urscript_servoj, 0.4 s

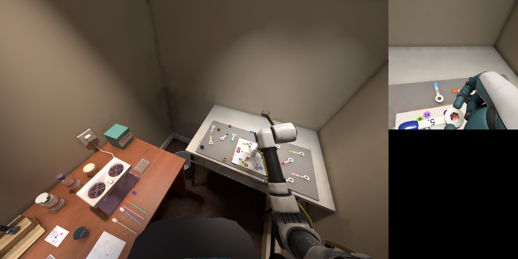R joints 17 21 103 -1 -81 69, 538 -390 984, 36 22 -91, 51 -86 0, 13, tips 17 27 107, 18 65 108, 7 45 65, -10 42 57, -22 41 52. Torso joints 411. Base. Camera 76 -7 1516, 70 -1 -71, -2 -100 0
servoj([0.2922, 0.3721, 1.7910, -0.0088, -1.4091, 1.1980])
rq_move(220)
set_thumb([0.017, 0.027, 0.107])
set_index([0.018, 0.065, 0.108])
set_middle([0.007, 0.045, 0.065])
set_ring([-0.010, 0.042, 0.057])
set_little([-0.022, 0.041, 0.052])
set_torso([0.411])
set_base([0.000, 0.000, 0.0000])

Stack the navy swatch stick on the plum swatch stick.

servoj([0.2708, 0.3826, 1.7719, 0.0220, -1.3656, 1.2017])
rq_move(255)
set_thumb([0.017, 0.029, 0.105])
set_index([0.018, 0.061, 0.106])
set_ring([-0.010, 0.043, 0.057])
set_little([-0.021, 0.041, 0.052])
set_base([0.000, 0.000, -0.0001])
